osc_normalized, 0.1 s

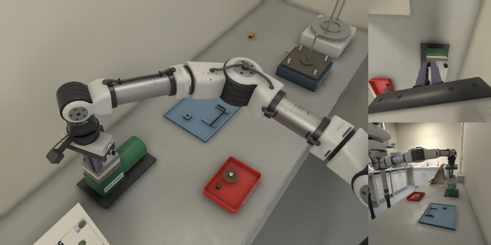R 821 248 146, -1 -1 -100, 98 21 -1, 8. Base. Camera 379 533 866, 36 -55 -75, -82 -57 3

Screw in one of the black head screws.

[0.004, -0.003, -0.001, 0.006, -0.002, -0.367, 1.00, 0.000, 0.000, 0.000]
